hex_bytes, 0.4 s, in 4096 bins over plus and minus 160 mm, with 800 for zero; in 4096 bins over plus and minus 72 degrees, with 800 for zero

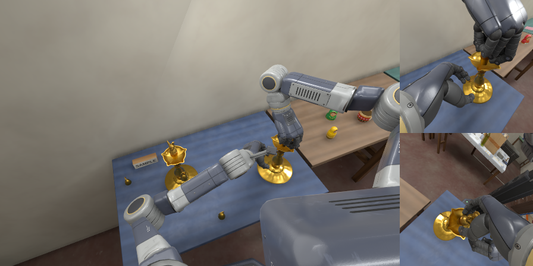R 259 623 472, 2 99 16, 47 14 -87, 33, tips 15 22 124, 23 70 125, 7 70 125, -10 40 66, -22 39 60. L 189 692 427, 57 82 -1, -3 0 -100, 36, tips 15 -21 124, 24 -72 125, 6 -72 125, -10 -40 66, -21 -39 60. Base. Camera 842, -6 77 64, 100 8 0

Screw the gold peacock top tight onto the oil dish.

7F57FA7FE800800800AE58008328008017DF8008007E0800800800800800800800800800800800800800A01800800800800800800800800800800800800800800800800800800
